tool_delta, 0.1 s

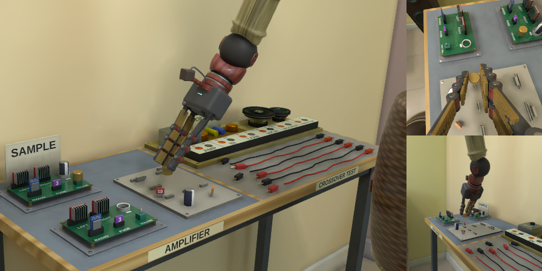R -48 413 1132, -49 80 -35, -59 -1 81, 21. Camera 509, 2 30 95, 100 -6 0

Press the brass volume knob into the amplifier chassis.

R537469525507502491488
